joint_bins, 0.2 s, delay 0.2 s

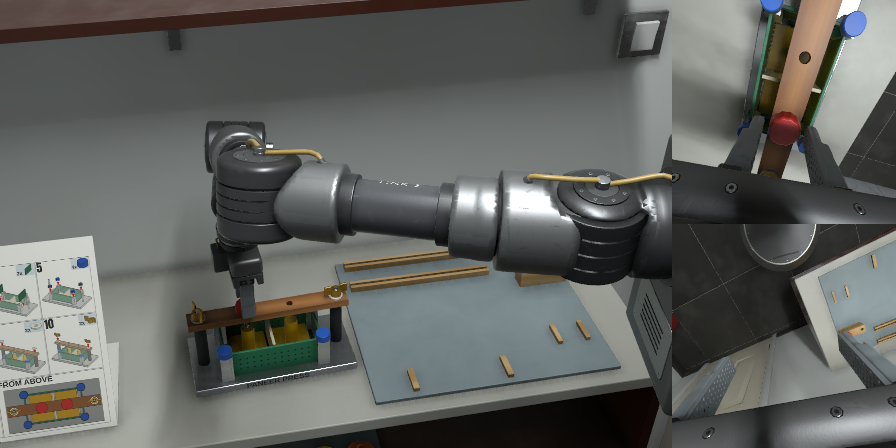R joints 154 6 -124 119 -35 45 -154, 382 -61 450, 0 0 -100, 0 100 0, 110. L joints 94 84 -112 78 -73 4 -169, 358 695 135, 0 0 -100, -96 -29 0, 43. Torso joints 848. Base. Camera -712 527 1066, 81 2 -59, 1 -100 -1

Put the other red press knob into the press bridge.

128 128 128 127 128 128 128 255 127 124 134 147 123 124 179 99 128 128 128 128
